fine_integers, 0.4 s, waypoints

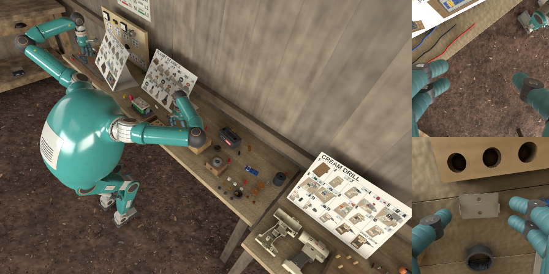R 411 -231 43, -1 2 -100, 9 100 2, 63, tips 0 -41 146, 12 39 146, -12 39 146. L 264 465 233, 0 -1 -100, -65 -76 1, 70, tips 0 45 145, 12 -43 147, -12 -43 147. Base. Camera -302 -978 1075, 55 41 -73, 68 -72 11
41148,-23063,4290,-1392,-31274,-368,6327,0,-4106,14557,1151,3932,14648,-1152,3931,14648,26390,46478,23317,29400,-10844,55,7043,0,4479,14550,1152,-4285,14662,-1151,-4264,14658,0,0,0

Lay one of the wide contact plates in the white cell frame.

41629,-23241,1721,-1326,-31299,-358,6378,0,-4115,14555,1151,3996,14652,-1151,3996,14652,26377,46485,23317,29398,-10847,55,7065,0,4456,14550,1151,-4266,14663,-1151,-4345,14653,3,-17,0
